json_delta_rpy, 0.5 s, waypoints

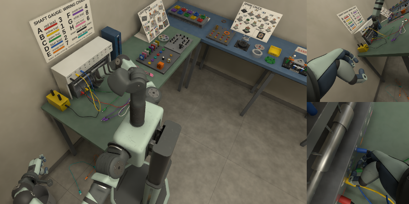R 633 -358 895, 70 35 -62, -18 -76 -63, 14, tips 14 21 91, 14 59 92, 6 37 63, -8 33 56. L 392 302 1100, 4 -41 -91, -67 67 -33, 14, tips 14 -21 90, 14 -58 92, 5 -37 62, -8 -34 56. Base. Camera -157 462 2106, 19 -59 -79, -91 -40 8

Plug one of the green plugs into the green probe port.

{"right": {"position": {"x": -19.0, "y": 3.9, "z": -4.1}, "rotation": {"roll": -0.3, "pitch": -1.9, "yaw": 2.2}, "thumb": {"thumb_x": 0.0, "thumb_y": 0.1, "thumb_z": 0.1}, "index": {"index_x": 0.1, "index_y": -1.3, "index_z": -1.0}, "middle": {"middle_x": 0.0, "middle_y": 0.6, "middle_z": -0.2}, "ring": {"ring_x": 0.0, "ring_y": 0.0, "ring_z": 0.1}}, "left": {"position": {"x": -0.2, "y": -0.3, "z": 0.2}, "grip": 0.16, "thumb": {"thumb_x": 0.0, "thumb_y": 0.1, "thumb_z": 0.0}, "index": {"index_x": -0.1, "index_y": 0.1, "index_z": -0.5}, "middle": {"middle_x": 0.0, "middle_y": -0.2, "middle_z": 0.2}, "ring": {"ring_x": 0.0, "ring_y": 0.2, "ring_z": 0.0}}}
